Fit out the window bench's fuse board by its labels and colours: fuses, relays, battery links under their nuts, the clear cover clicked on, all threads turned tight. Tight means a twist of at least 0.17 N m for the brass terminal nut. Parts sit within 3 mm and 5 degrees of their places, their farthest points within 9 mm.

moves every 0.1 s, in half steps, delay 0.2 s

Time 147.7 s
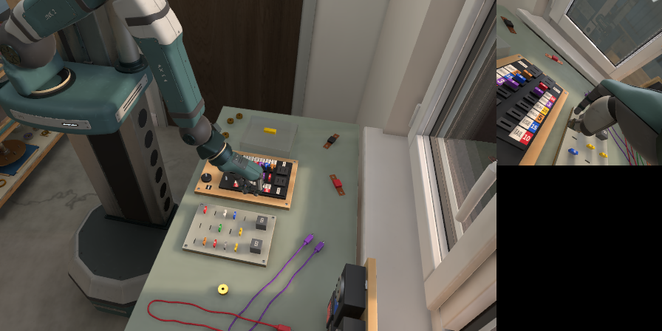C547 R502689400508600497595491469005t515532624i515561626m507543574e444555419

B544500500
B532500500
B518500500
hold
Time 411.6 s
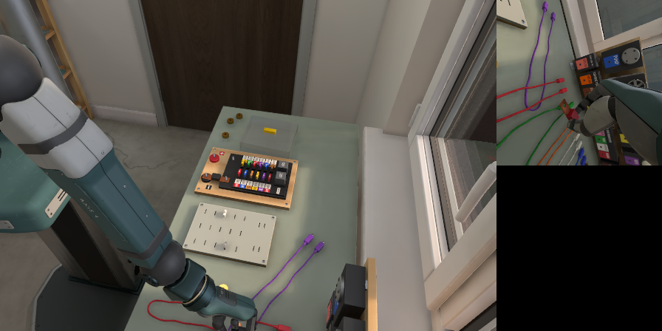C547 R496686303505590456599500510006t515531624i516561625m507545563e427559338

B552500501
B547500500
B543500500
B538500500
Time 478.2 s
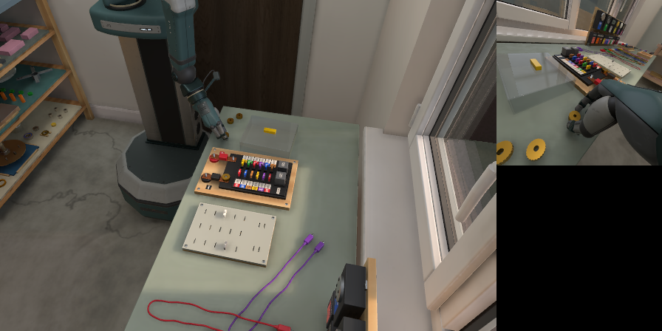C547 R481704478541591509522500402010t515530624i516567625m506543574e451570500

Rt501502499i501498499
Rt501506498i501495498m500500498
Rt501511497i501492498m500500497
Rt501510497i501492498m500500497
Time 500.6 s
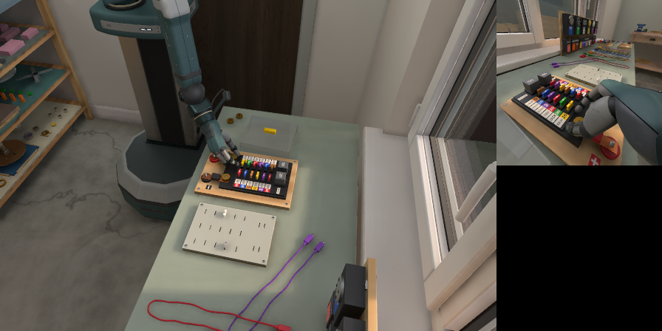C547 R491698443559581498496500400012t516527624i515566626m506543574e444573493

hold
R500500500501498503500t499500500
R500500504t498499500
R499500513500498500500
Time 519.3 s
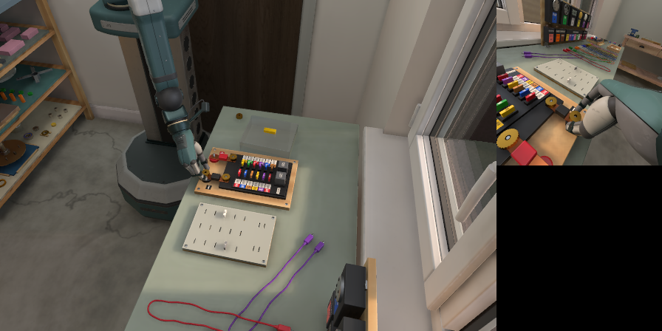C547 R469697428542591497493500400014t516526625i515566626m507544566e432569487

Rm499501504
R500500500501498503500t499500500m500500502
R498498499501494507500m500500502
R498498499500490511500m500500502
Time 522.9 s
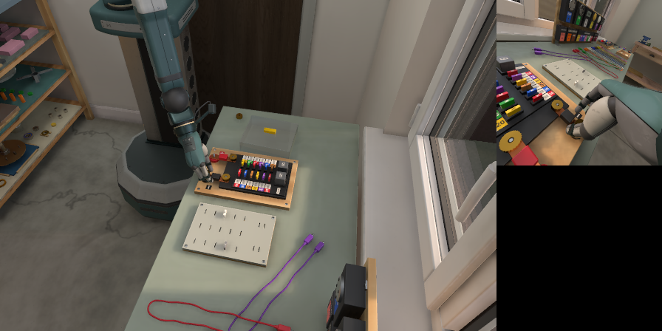C547 R474697427534594502505500400015t514525625i515566625m506543574e434570488

R465502470502510501500t499499500i500489498
R511500446500502500500i501492499
R552500455500494500500i500498500
R556500492500490500500i500501500
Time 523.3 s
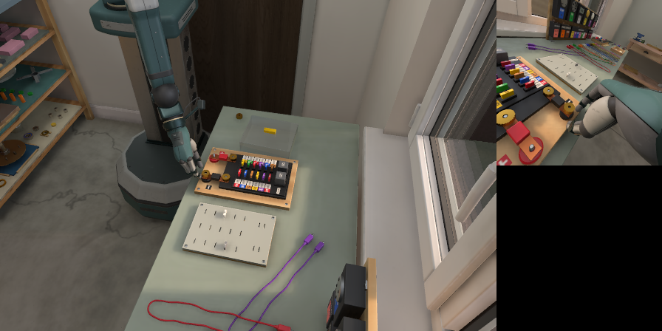C547 R464697429534594500499500400012t515528624i515567625m506543574e430567487

R535498530498492499500t508507500
R489500550498498499500t507511499i500501500
R443498545498506499500t502504499
R439500515500510500500t500501500
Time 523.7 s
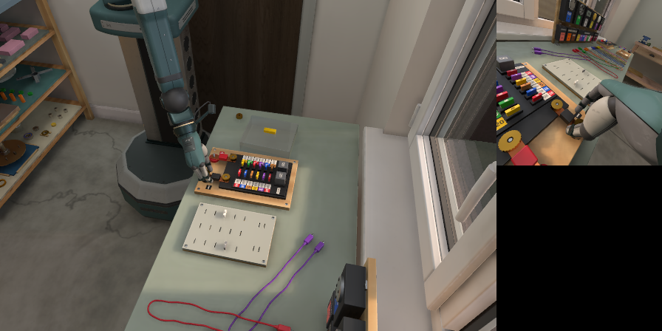C547 R474698427534594502505500400015t514524625i515566625m506543574e434570488

R465504470502508501500t499499500i500489498
R511500446i500492499
R553500453502494501500i500498500
R559498491500490500500i500501500
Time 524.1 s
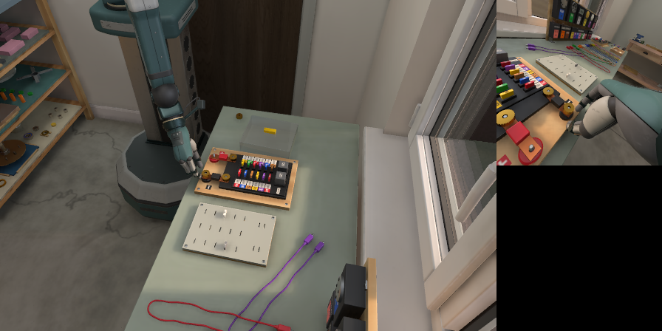C547 R464697429534594499500499400012t516528624i515567625m506543574e430567487

R537498531498492499500t508507500
R489502550498498499500t507512499i500501500
R443500545498506499500t502504500
R439500515500510500500t499501500i500495500
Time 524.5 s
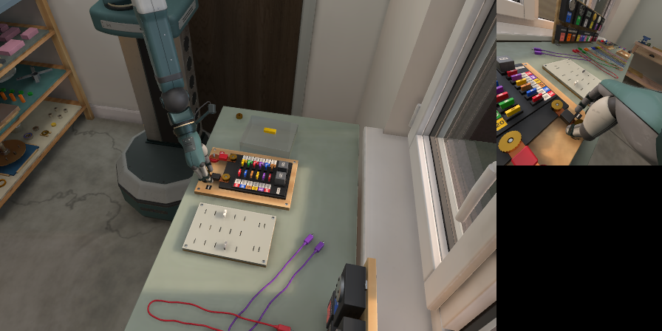C547 R473697428534594502505500400015t515526625i515569625m506543574e433568489

R465502470502510501500i500489499
R511500446502504501500t499499500
R552500455502494501500i500498499
R558498493500490500500
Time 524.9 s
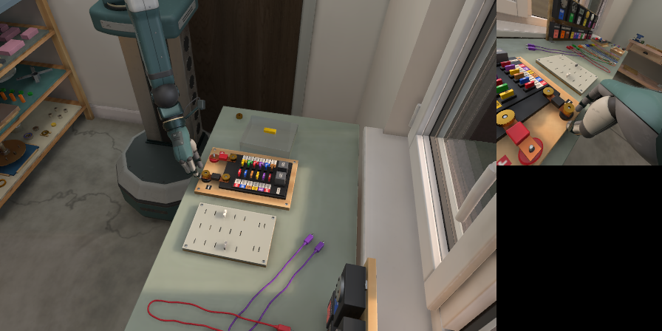C547 R464697429535594499499500400012t515528624i515567626m506543574e430567487

R535498530498492499500t508507500i500501500
R489502550498498499500t507511499
R443498545498506499500t502504499
R439500515500510500500t500501500
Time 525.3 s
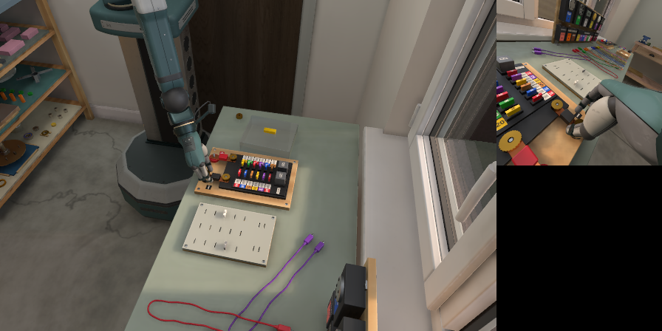C547 R474697427534594502504500400014t514525625i515565625m506543574e433570488

R465502470502508501500t499499500i501489498
R511500446i501493499
R552500455500494500500i500498500
R554500487500492500500i500501500
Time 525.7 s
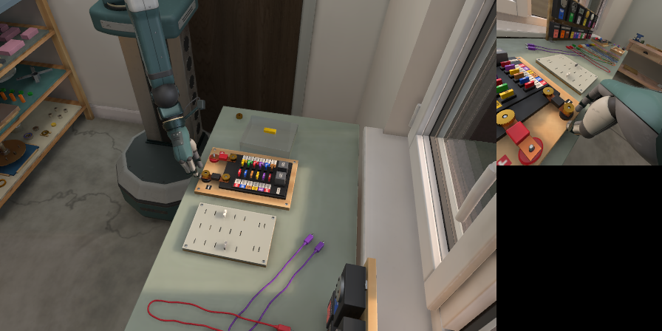C547 R464697429534594499499500400012t516528624i515567625m506543574e430567487

R526498516498494499500t508507500
R493500525t507512499
R477500518500502500500
R478500506500504500500t500501500i499500500
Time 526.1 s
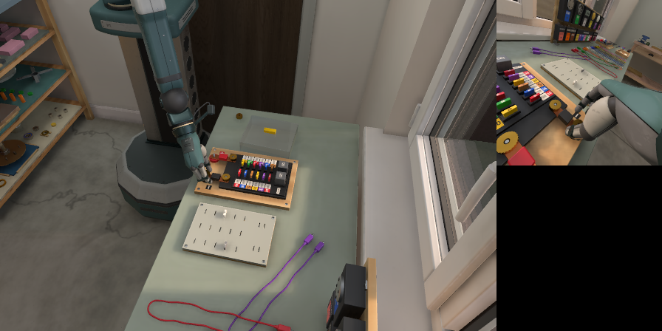C547 R473697425534594501503500400016t514523625i516566625m506543574e433570488

hold
R497500501
Rt499499500
hold
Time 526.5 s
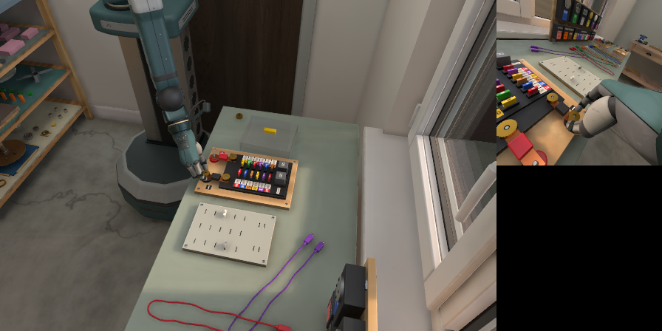C547 R469698428534594501502500400012t516528624i515566625m506543574e432569488

R510498498500498500500
R527498492500496500500
R530498500500496500500
R516498518500496500500
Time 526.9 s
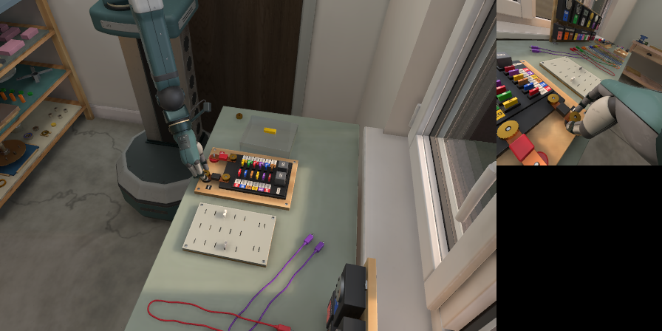C547 R470697427534594501503500400012t515527624i515566625m506543574e432569488

R483498530500500500500
R446500533500506500500
R441504511502510501500i501495500
R463504471502510501500i501488499
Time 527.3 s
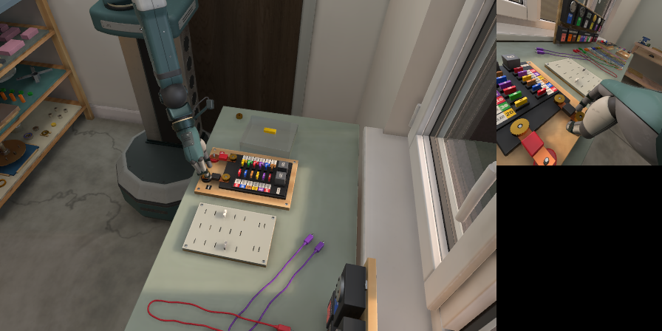C547 R471697430534594501504499400015t515527624i515572626m506543574e433568489

R509500445500504500500i501491499
R553502453500494500500i500498499
R559500491500490500500i500501500
R535496530498492499500t508508499
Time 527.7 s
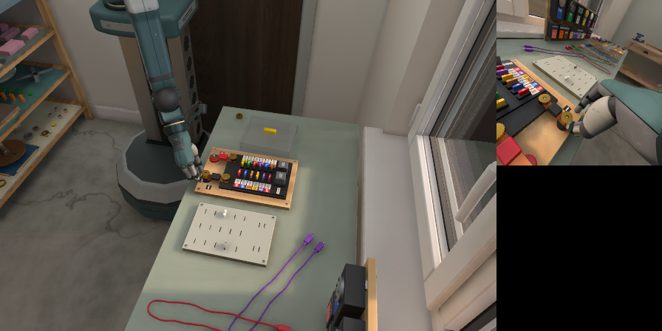C547 R467697425534594501500501400014t512524625i516564625m506543574e430568487

R488500552500498500500t506511499
R443500545500506500500t501503500
R439502515500510500500i500495499
R465504471502508501500i500489498
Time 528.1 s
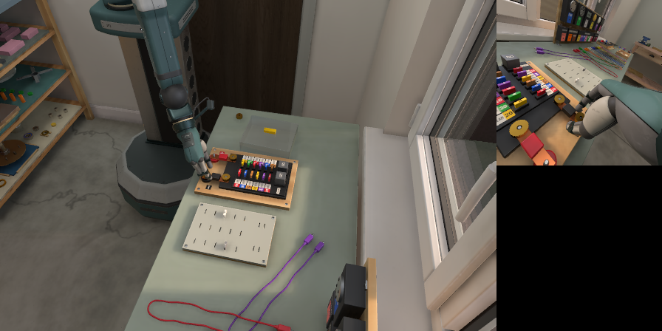C547 R471697430534594501504500400014t516528624i515572626m506543574e433568489

R510500448i500492498
R553500453500494500500i500498500
R559500491500490500500i500501501
R535498530498492499500
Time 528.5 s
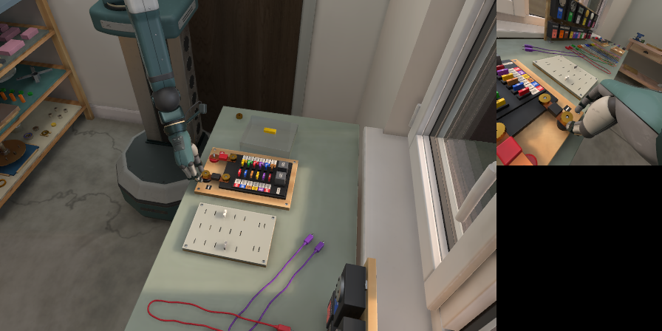C547 R467697425534594501500501400014t512525625i515565625m506543574e430568487

R488502552498498499500t506511499i500501500
R443498545498506499500t502503499
R440500513502510501500t500501500i500494499
R465502470502508501500t499499500i500488498
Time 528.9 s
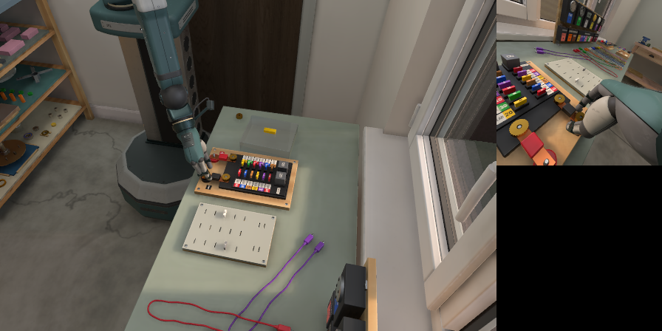C547 R471697431534594501504499400015t516528625i515572627m506543574e433568489

R511500446i501491498
R552500455500494500500i500498500
R558500493500490500500i500501500
R535498530498492499500
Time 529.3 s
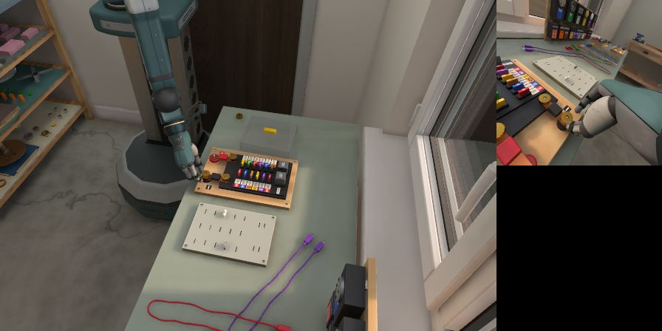C547 R467698425534594500500500400014t512525625i516564625m506543574e430569487

R489500550500498500500t506511499
R443498545500506500500t502503499
R439502515500510500500t500501500
R465506471502510501500t499499500i500490499
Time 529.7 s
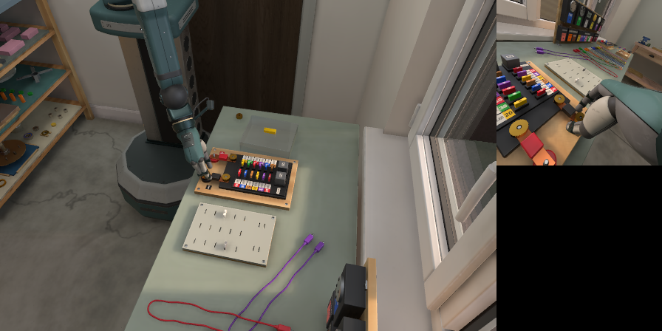C547 R471697430534594501504500400014t516528624i515572626m506543574e433568489

R511500446502502501500i500492499
R552500455500494500500i500498500
R556500492500490500500
R535498530498492499500t508507500i500501500
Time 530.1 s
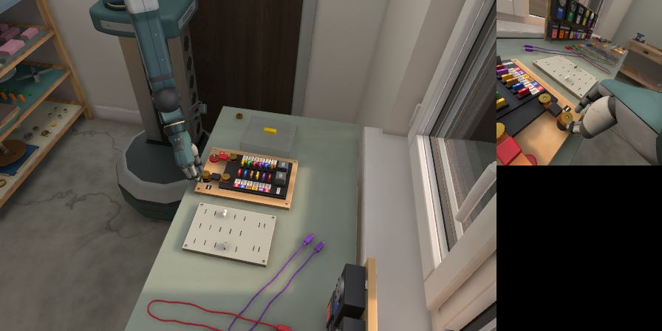C547 R467697425534594501500501400014t512525624i515565625m506543574e430568487

R490500548498498499500t507511499
R443498545500506500500t502504500
R439500515502510501500t499501500
R466504472502508501500t499499500i500489499
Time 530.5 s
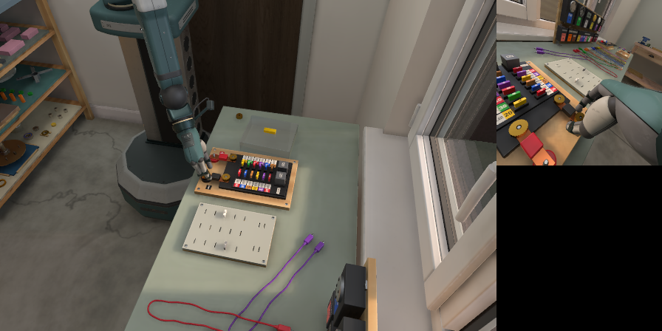C547 R470697430534594501504499400015t516528624i515572626m506543574e433568489

R511500446t499499500i500493499
R552502455500496500500i500498500
R554500482500496496500i500501500
R527498503497508486500t508507500
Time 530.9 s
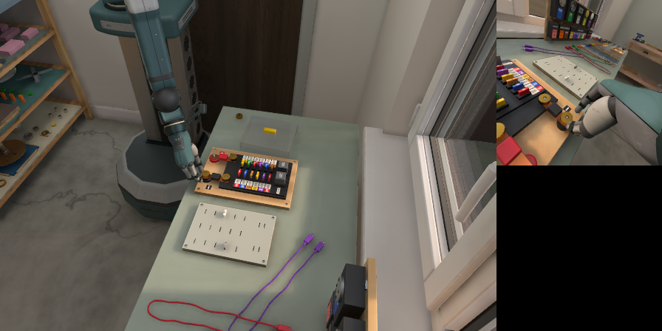C547 R467697425534594500500501400014t512525625i515565625m506543574e430568487

R498502514498518479500t512513499
R481504524498520479500t506510498
R483504519498520479500t503504499
R492506509498518479500t500502500
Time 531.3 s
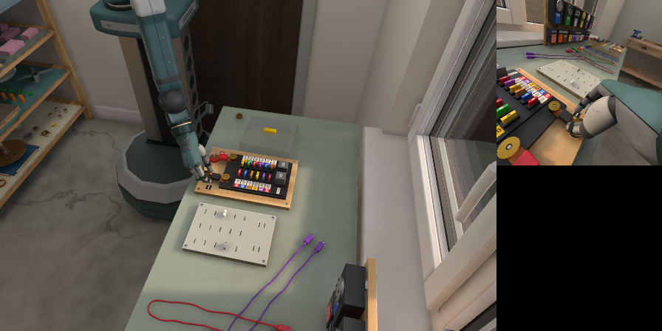C547 R472697426543590497493500400012t516527624i515566625m506543574e433570487

R497506503498512484500t499500500
R497502501499506493500t498498501
R498500505t498498500
R501502513t498498500
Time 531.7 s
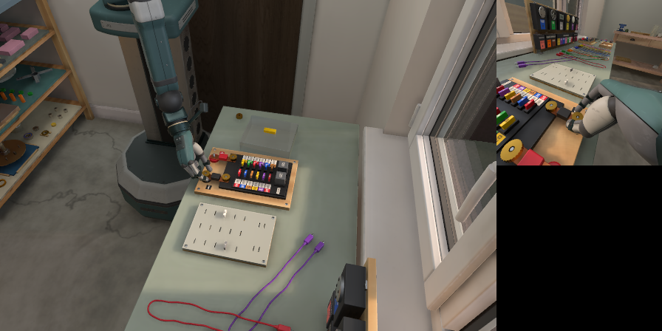C547 R470698428554584490482500402010t518530624i515566625m506543574e432572487

R502502525500498500500
R500504539500496500500
R497506551i500494499
R495508557502496501500i501486498
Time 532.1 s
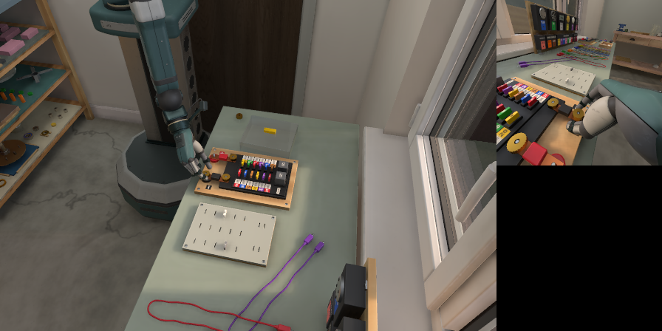C547 R470698431554584490483500401016t516528624i515574626m506543574e433572487

R493510551i501476497
R490508537i502464497
Ri502453496
R490506524i504446494
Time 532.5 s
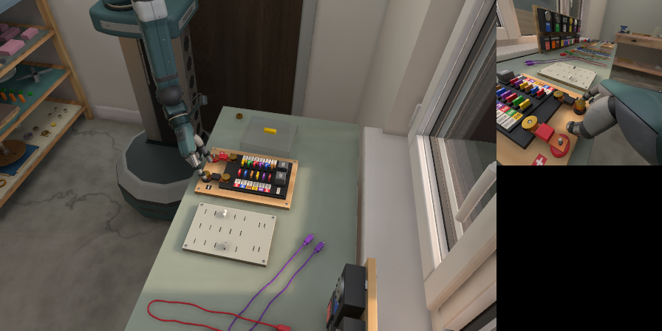C547 R470699437555583491485499401029t516527624i515599624m506543574e434571488

Ri505440491
Ri507436488
hold
Ri509436487
Ri510436488
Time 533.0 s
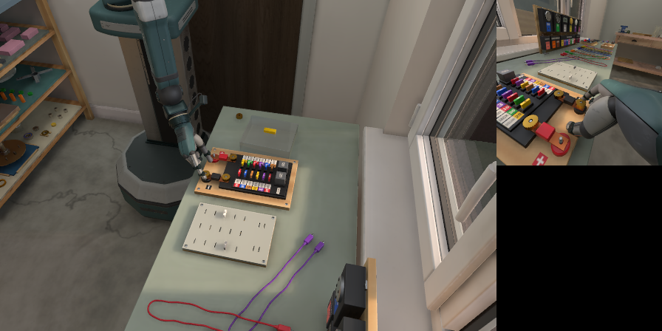C547 R471698437555583491485499401029t515527624i512599624m506543574e434571488

hold
hold
R486506527
R483506530
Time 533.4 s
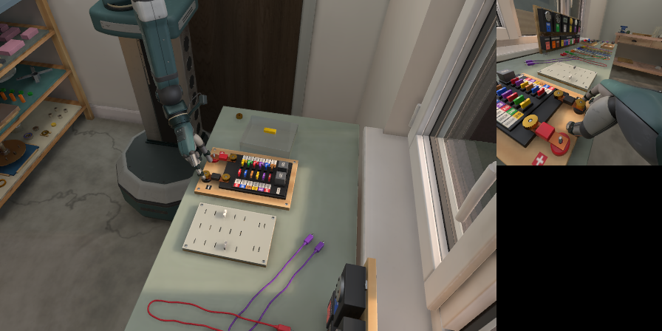C547 R470698437555583491485499401029t515527624i512599624m506543574e434571488

R480506531
R478504530504502502500
R495502517
R499502502i498512506
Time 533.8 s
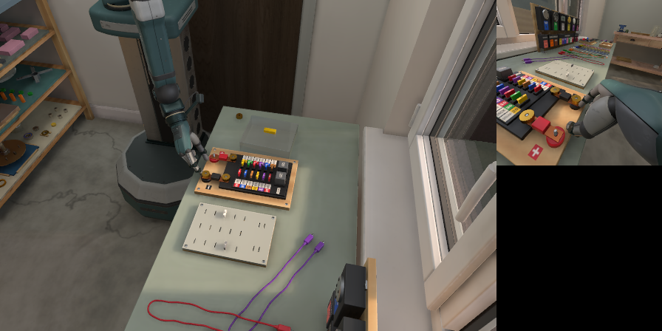C547 R467699441554584491484500401008t515527624i516557622m506543574e433570488

R496502498i495526511
Ri496526510
Ri498514504
R496500498500500500500
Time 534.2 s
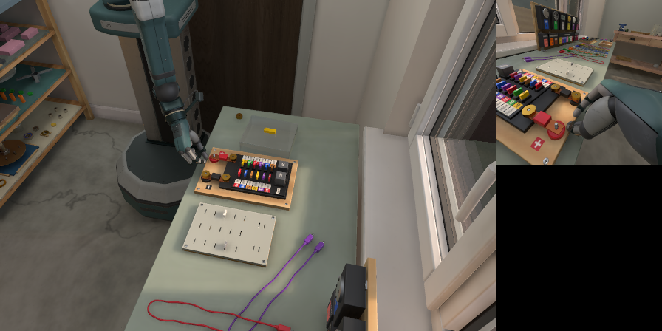C547 R467699442554584491484500401007t515528624i516557623m506543574e433570488

R491502496500502500500
R488502497
R492500499500502500500
R493500495500502500500
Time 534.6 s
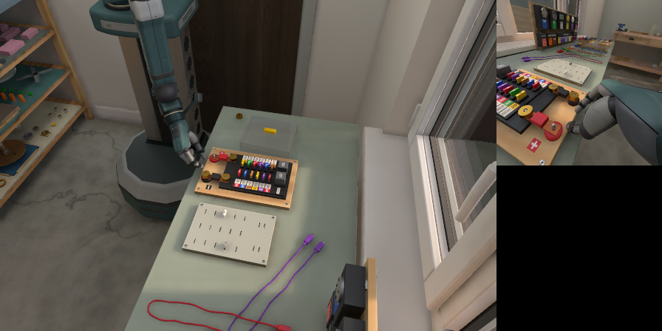C547 R465700441554584491483500401012t515527624i515565625m506543574e432570487

R491500485500504500500
R490498478
R492496474500504500500
R493484471500504500500
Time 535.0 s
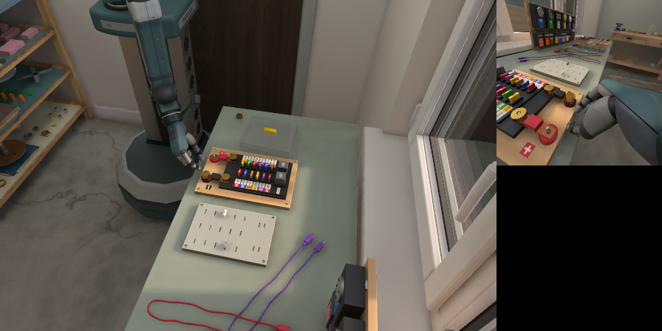C547 R464700439554584490481500402012t515527624i515565625m506543574e432571487

R497466468
R507464464
R521476461
R529492469500498500500
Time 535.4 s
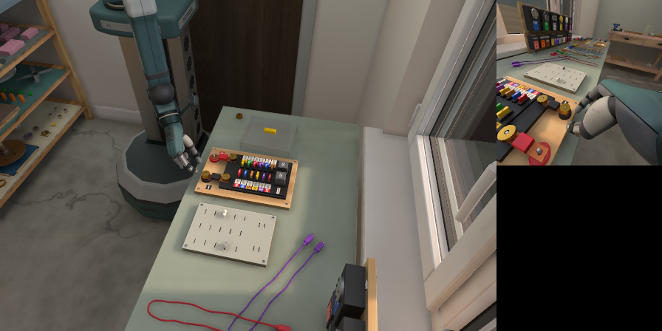C547 R463695432553584488479500402012t515527624i515565625m506543574e429568487

R528502482500496500500
R517506492
R505504498
hold
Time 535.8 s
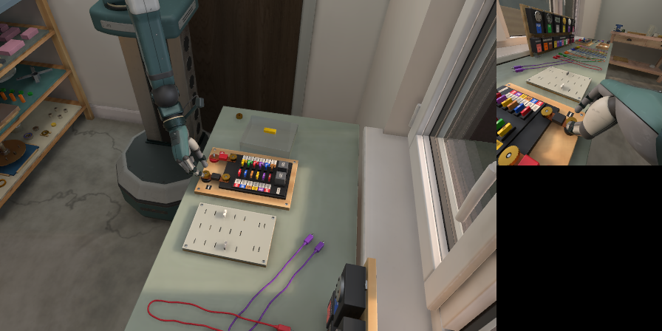C547 R468693427553584490481500402012t515527624i515565625m506543574e430568488

hold
R504508502
R506518501500498500500
R508520501
R505518502
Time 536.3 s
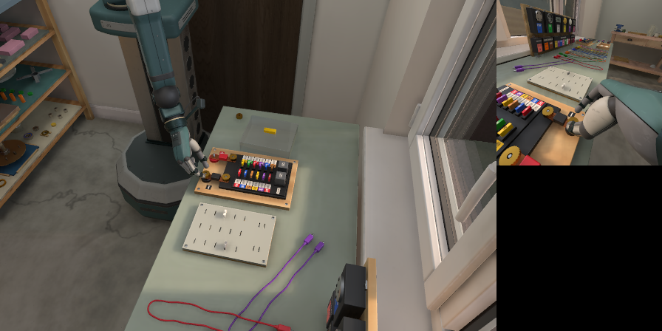C547 R469694427554584490481500402012t515527624i515565625m506543574e431569487

R503510503
R500504504
R500500511500498500500
R503500519
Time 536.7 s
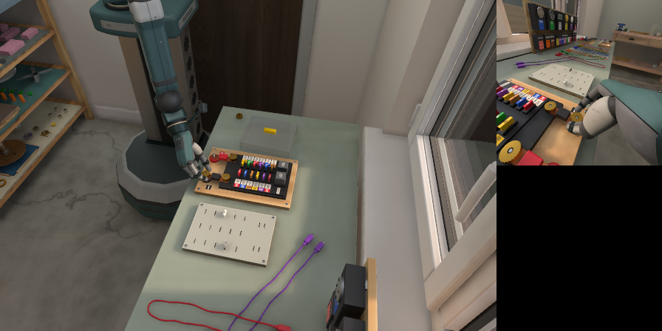C547 R470698427554584490482500402012t515527624i515565625m506543574e432572486

R501502533500498500500
R500506546500496500500
R496508555502496501500i500491498
R490508557502496501500i500481498
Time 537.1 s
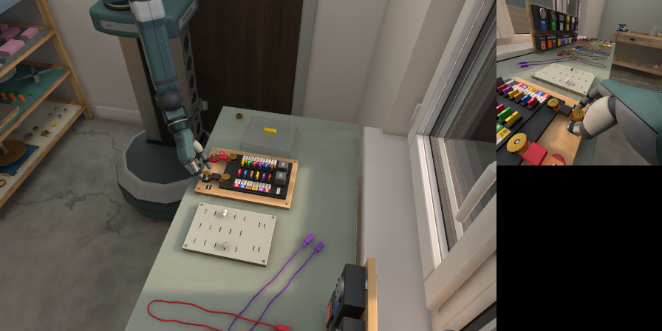C547 R471698432554583490483499401018t515527624i515578627m506543574e433571487

R489508545i501470497
R486508531504500502500i502457497
Ri505449495
R497506523i506443492
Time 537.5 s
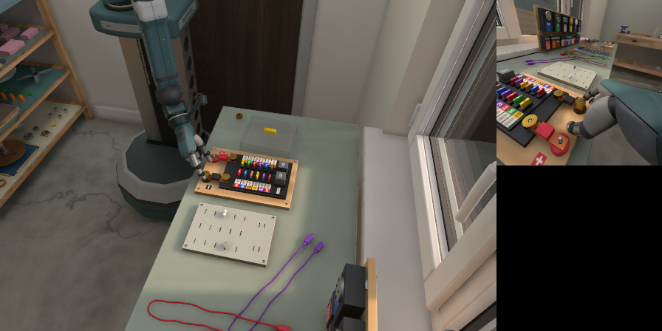C547 R470699437554583491485498401029t515527624i513599624m506543574e434571488

Ri507439489
Ri508436487
R496506524
hold
R494506524
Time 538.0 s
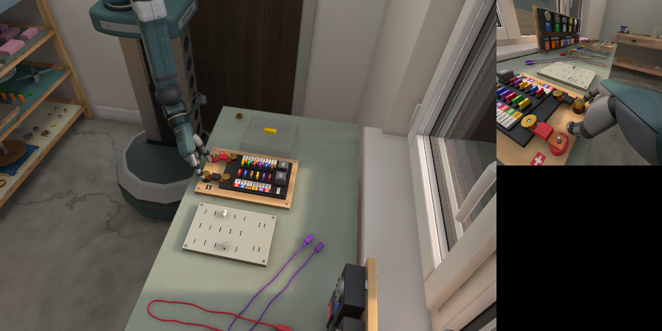C547 R470698437555583490485498401028t515527624i512598624m506543574e434571488

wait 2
R492506529
R486504531504500502500
R484504532
R496504520502500501500i509448486
